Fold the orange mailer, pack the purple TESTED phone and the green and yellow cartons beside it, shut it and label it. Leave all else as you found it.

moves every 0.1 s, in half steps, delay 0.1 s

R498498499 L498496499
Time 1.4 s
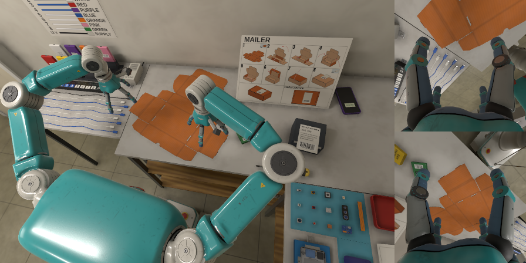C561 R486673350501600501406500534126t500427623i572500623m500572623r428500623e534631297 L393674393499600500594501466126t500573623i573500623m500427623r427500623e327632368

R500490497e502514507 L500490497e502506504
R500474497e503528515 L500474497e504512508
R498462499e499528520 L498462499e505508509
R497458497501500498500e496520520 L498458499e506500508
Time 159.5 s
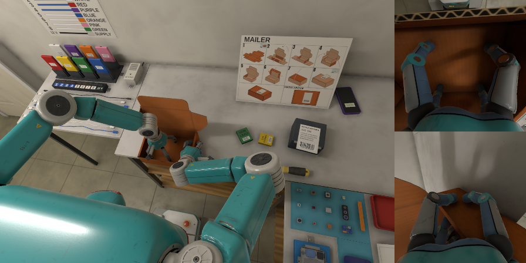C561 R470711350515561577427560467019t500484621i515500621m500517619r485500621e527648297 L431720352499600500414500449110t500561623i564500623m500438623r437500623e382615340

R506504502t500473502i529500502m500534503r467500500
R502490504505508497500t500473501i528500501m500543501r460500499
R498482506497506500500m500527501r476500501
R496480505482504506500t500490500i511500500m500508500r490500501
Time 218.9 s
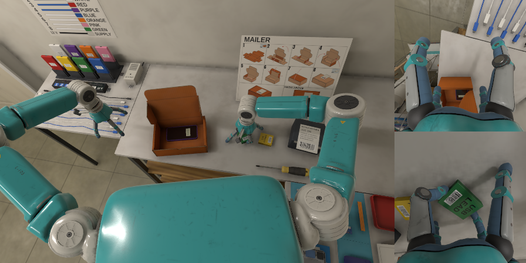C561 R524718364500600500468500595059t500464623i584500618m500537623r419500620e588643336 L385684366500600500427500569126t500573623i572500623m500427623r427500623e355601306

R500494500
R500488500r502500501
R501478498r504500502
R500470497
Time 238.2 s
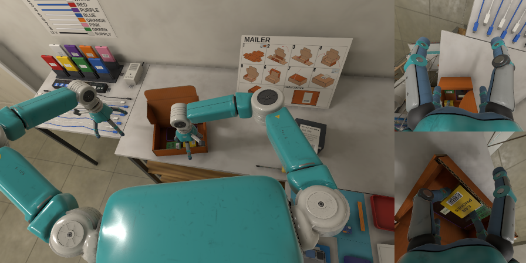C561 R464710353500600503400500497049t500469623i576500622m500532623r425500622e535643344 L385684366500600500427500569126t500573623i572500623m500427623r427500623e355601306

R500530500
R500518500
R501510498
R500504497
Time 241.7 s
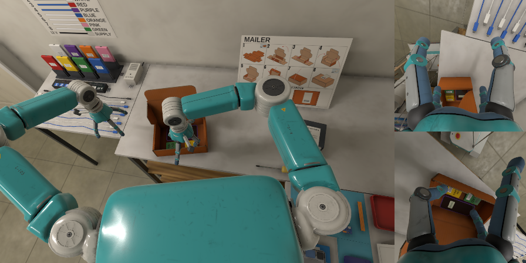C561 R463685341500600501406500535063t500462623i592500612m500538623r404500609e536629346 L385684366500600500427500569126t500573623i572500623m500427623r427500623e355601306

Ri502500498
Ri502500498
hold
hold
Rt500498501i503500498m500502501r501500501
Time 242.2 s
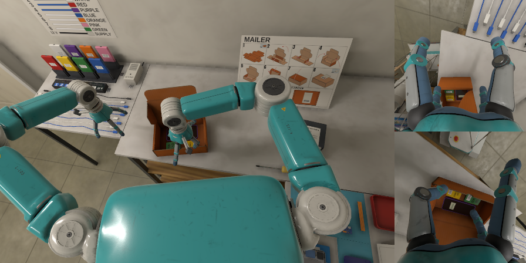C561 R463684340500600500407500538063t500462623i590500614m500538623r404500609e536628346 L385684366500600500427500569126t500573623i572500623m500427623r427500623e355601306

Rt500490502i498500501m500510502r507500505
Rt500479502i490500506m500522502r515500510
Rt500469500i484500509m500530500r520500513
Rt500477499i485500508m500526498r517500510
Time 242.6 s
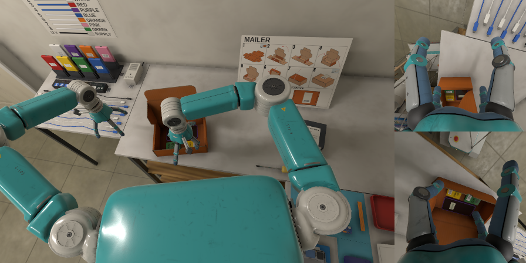C561 R463684340500600500407500538101t500442626i583500618m500557626r416500617e536628346 L385684366500600500427500569126t500573623i572500623m500427623r427500623e355601306

Rt500487498
Rt500493498
hold
Rt500498499
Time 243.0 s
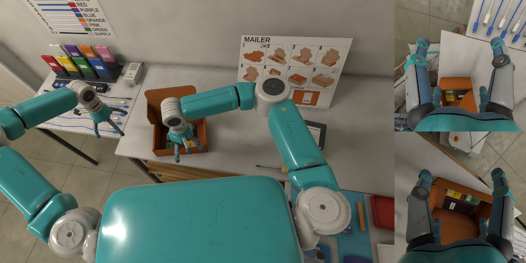C561 R463684340500600500407500538126t500427624i573500623m500572624r426500623e536628346 L385684366500600500427500569126t500573623i572500623m500427623r427500623e355601306

R502486501503506503500
R506466508507512504500
R509444515512520502500
R511428522514528501500
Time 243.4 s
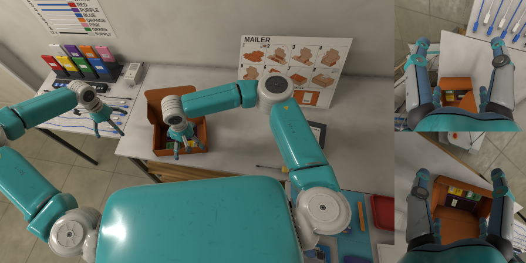C561 R465678342499600505411497546126t500427623i573500623m500572624r427500623e537624346 L385684366500600500427500569126t500573623i572500623m500427623r427500623e355601306

R511420527517530504500
R512416536520530504500
R510418547519526502500
R506422562516518503500e506448489
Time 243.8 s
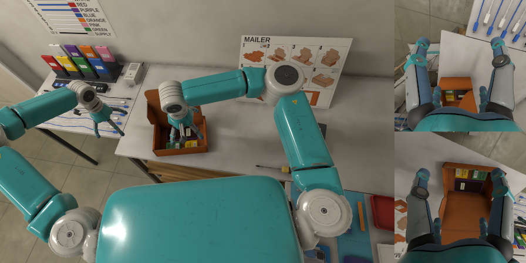C561 R467660351499598519423487563126t500427623i573500623m500572624r427500623e540613345 L385684366500600500427500569126t500573623i572500623m500427623r427500623e355601306

R504432573516512503500
R502440579516508500500
R499446582513504500500
R497452586513500500500
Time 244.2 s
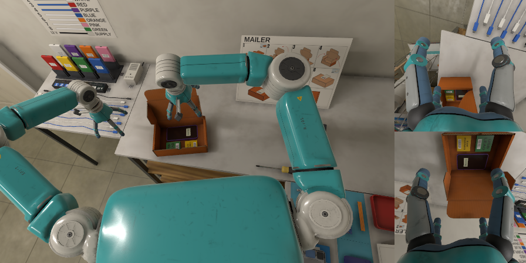C561 R467647368499596529428480566126t500427623i573500623m500572624r427500623e539606343 L385684366500600500427500569126t500573623i572500623m500427623r427500623e355601306

R496456587514498501500
R493460587514500501500
R487470591513500500500
R479488592511500499500
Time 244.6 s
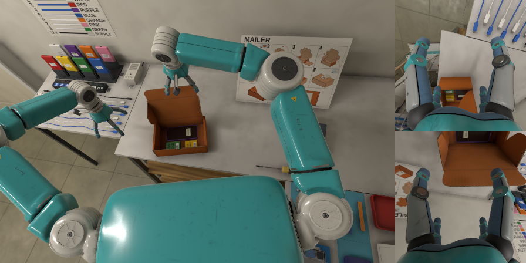C561 R465639388499593537427474564126t500427623i573500623m500572623r427500623e532604341 L385684366500600500427500569126t500573623i572500623m500427623r427500623e355601306

R476512573508500499500
R480534540
R486542514504500501500
R490534502
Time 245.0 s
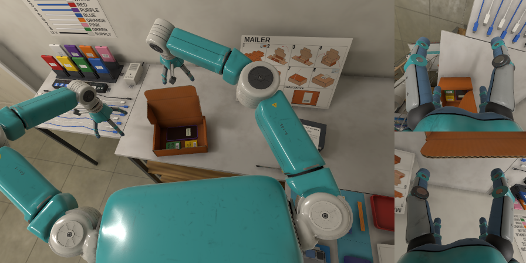C561 R461645399499591540427472563126t500427623i573500623m500572623r427500623e522609339 L385684366500600500427500569126t500573623i572500623m500427623r427500623e355601306

R494522498
R497508497e500498500
hold
hold
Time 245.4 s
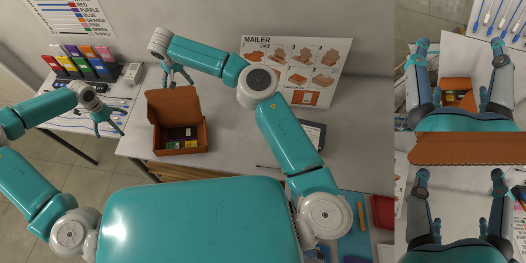C561 R460648399499591541428471563126t500427623i573500623m500572623r427500623e522610340 L385684366500600500427500569126t500573623i572500623m500427623r427500623e355601306

hold
R500498474
R499498450
R499500442497500500500
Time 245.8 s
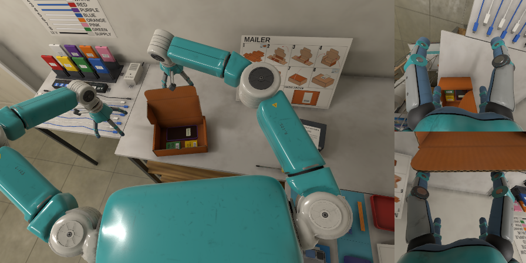C561 R460649394499591541428471562126t500427623i573500623m500572623r427500623e526609341 L385684366500600500427500569126t500573623i572500623m500427623r427500623e355601306

R494502441
R492508434
R493516427497500500500
R492524421
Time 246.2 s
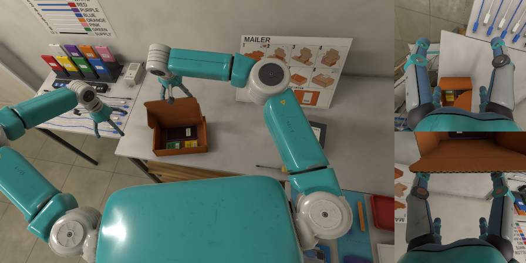C561 R459651381499592540427472563126t500427623i573500623m500572623r427500623e530609342 L385684366500600500427500569126t500573623i572500623m500427623r427500623e355601306

R492530421496500499500e506502502
R490538424
R490544427497500500500
R492552431497500500500
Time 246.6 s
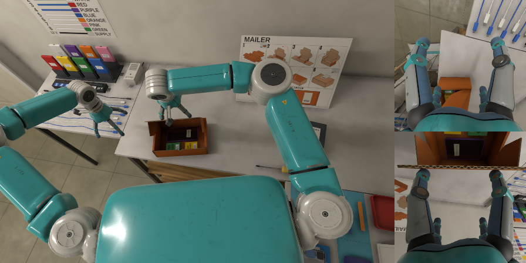C561 R457660364499592538428473563126t500427623i570500624m500572623r427500623e530611343 L385684366500600500427500569126t500573623i572500623m500427623r427500623e355601306

R494558438496500499500i503500499 L502498501
R495560447i504500498 L514498517506500499500
R498560455 L531500538511500499500
R502562463497500500500i504500498 L547504557513500500500
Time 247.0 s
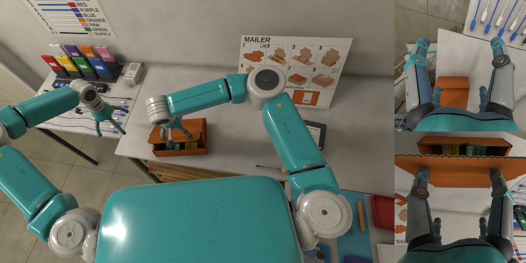C561 R456673353499593537428474564126t500427623i571500624m500572623r427500623e529617343 L388684370500600504427497569126t500573623i572500623m500427623r427500623e357601309

R503560468i504500498 L556506570517500501500
R502556476e493526499 L561506574520500501500e552508550
R500550482498498499500 L561506574518500500500e557508550
R500546487i500500501 L565508572518500500500
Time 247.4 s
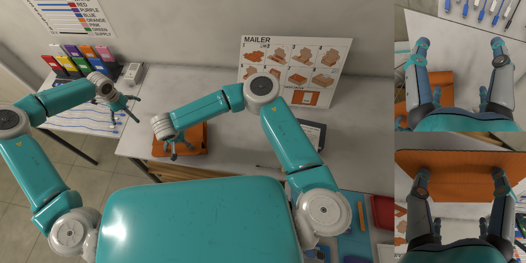C561 R456686348499594535427475564126t500428623i574500622m500572623r427500623e527624344 L401686387499599516427488568126t500573623i572500623m500427623r427500623e368603320

R502542491i499500501 L567512566517500501500
R501536493499500502500i498500501 L574516555516500500500
R499530494 L581518543513500500500
R501522496500500500500 L587524523508500499500e566516533
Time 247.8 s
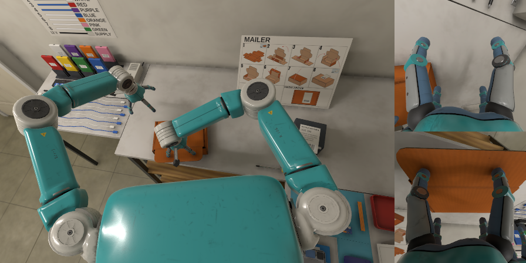C561 R456694346498594534427475564126t500427623i573500623m500572623r427500623e527629344 L417690400499596527427481566126t500573623i572500623m500427623r427500623e381609330

R501514498 L590532504506500499500
R501506498t500500499 L586540493
L578548487
L555552483
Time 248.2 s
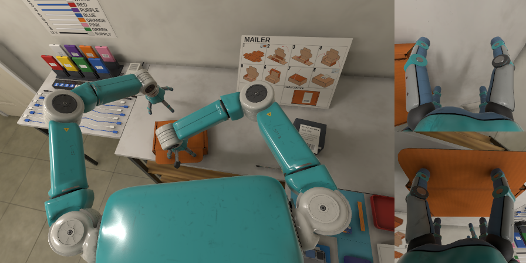C561 R457697346499594534427476564126t500427623i573500623m500572623r427500623e526630343 L435699400499596529427479566126t500573623i572500623m500427623r427500623e394614335

L531548484e526522509
L514538486e516516506
L508528491e509512502
Rt500500501 L502514494
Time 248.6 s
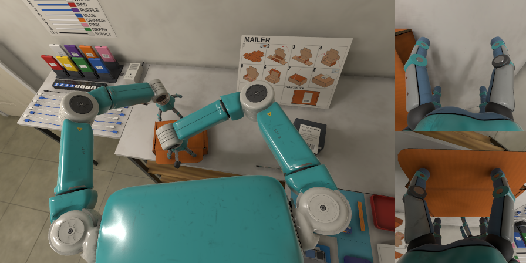C561 R457697346499594534427476564126t500427622i573500623m500572623r427500623e526630343 L440708397499596529427479566126t500573623i572500623m500427623r427500623e399618337

hold
hold
hold
R500506487503502500500 L507496482500502500500
R501514480504504501500 L510496469500504500500
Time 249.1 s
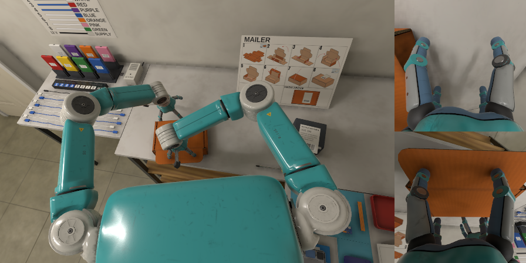C561 R457697346499594534427476564126t500427623i573500623m500572623r427500623e526631343 L440709397499596529428479566126t500573623i572500623m500427623r427500623e398617337

R501518483504504501500 L508496475
R501518496506502499500
R502518507
R501516511
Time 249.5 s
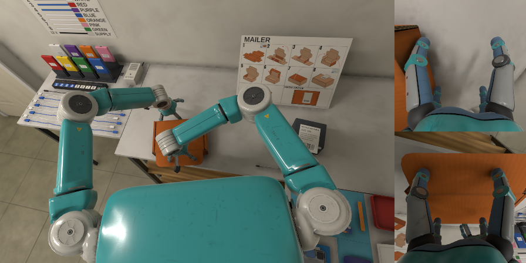C561 R457700344500593536428475565126t500427623i574500623m500572623r427500623e525633343 L442709393500596530429479567126t500573623i572500623m500427623r427500623e398616337

R501514514504500501500
R501512514507500501500i498500501 Li501500500
R503510513
R501506508t500502501
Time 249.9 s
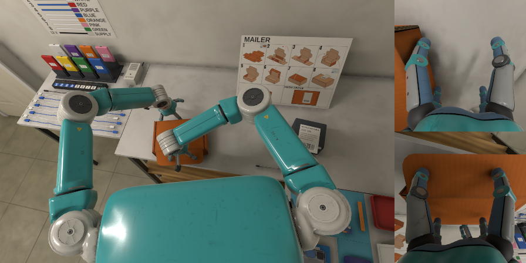C561 R457702346500593538428474565126t500426623i574500623m500572623r427500623e525634343 L442709393500596530429479567126t500573623i571500624m500428624r427500623e398616337

Li502500499
R502502501t500503501i497500501 Li503500499m500499499
R501504486
R503504468
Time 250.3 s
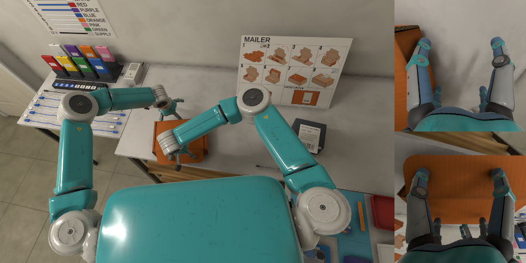C561 R457702346500593538429473565126t500427623i573500623m500572623r427500623e524634343 L442709393500596530429479567126t500573623i572500624m500429624r427500623e398616337

R502504457504500501500i498500501 Li503500499m500498499
R502502457507500501500e484498494 Lm500497499
R500498469 Li502500499
R499494486506500499500 Li499500500
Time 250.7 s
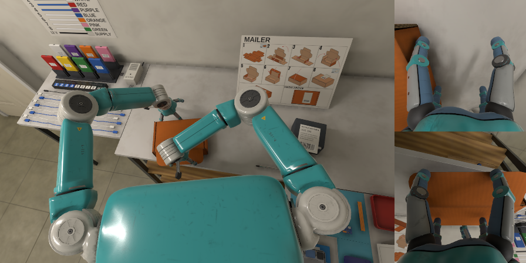C561 R457703338499591540429471564126t500428624i572500624m500572623r427500623e522634342 L442709393500596529429479567126t500573623i574500623m500428623r427500623e398616337

R500490500506500499500t500499500 Lm500498499
R499488507506500499500i501500500r501500500
R500480513506500499500
R500474518504500501500
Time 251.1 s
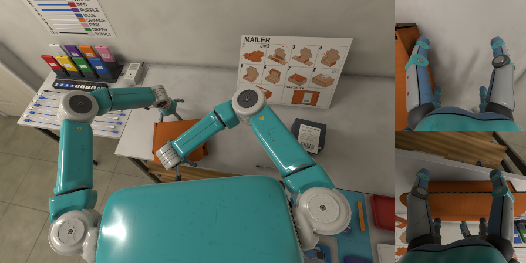C561 R457701339500590544429469563126t500428624i572500624m500573623r427500623e521632342 L441709393500596529429479567126t500573623i573500623m500427623r427500623e398616337

R501474524
R501478530498502499500
R500482534496502499500i499500500
R499486538494502501500t500501500i497500501 Lm500495498
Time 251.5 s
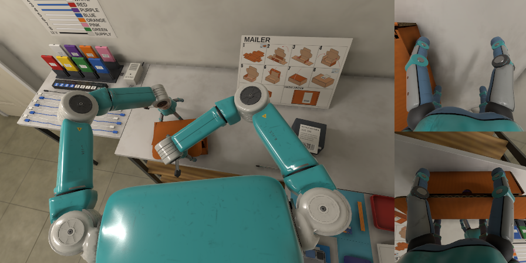C561 R457696343500590544428469563126t500426623i575500622m500573623r427500623e524629343 L441709393499595530428479566126t500573623i573500623m500430624r427500623e398616337

R502494545489502501500
R502502551484502500500 Lm500492497
R502510551482502500500t500503501i495500502m500495502r506500503
R503514544477502499500i494500502m500491503r510500504 Lm500491496
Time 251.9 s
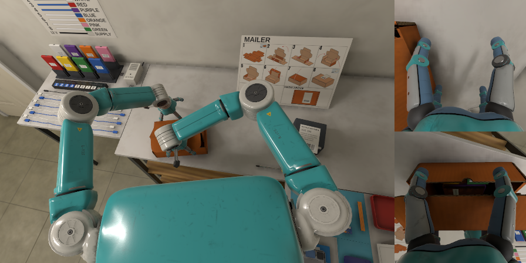C561 R456694350499593537428473564126t500426622i576500622m500580620r419500619e527629344 L441709394499595530428479566126t500573623i571500624m500430625r427500623e398616337

R503516531477502499500i494500502m500488505r513500506 Li503500499
R502514520479502501500t500502501i495500502m500486506r516500507 Lm500492496
R502512510482502500500m500485507r517500508 Li503500499
R503514503482502500500m500483507r519500508 Li502500499m500491496
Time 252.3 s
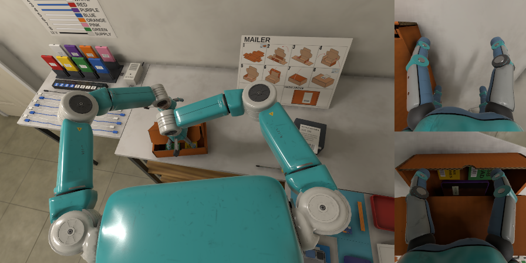C561 R456695356500596527428481567126t500428623i572500623m500581619r418500618e528631344 L441709393499596530428479566126t500573623i573500623m500429624r427500623e398616337

R503516500482502500500m500482508r521500509 Lm500491495
R503516500482502500500m500480508r523500509 Li501500499
R501516498482502500500m500479508r525500509
R501510496483502502500m500481506r522500507 Li499500500
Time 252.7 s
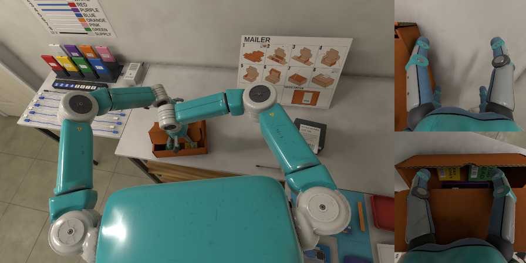C561 R457697357500598520428486568126t500428623i572500623m500575622r425500622e528633344 L441709393500596529428479566126t500573623i574500623m500427623r427500623e398616337

R502508491486500501500i498500502r519500506
R503510487487500500500r517500505
R501512483486500499500 Lm500496498
R501514480484500500500t500501500 Lm500497499
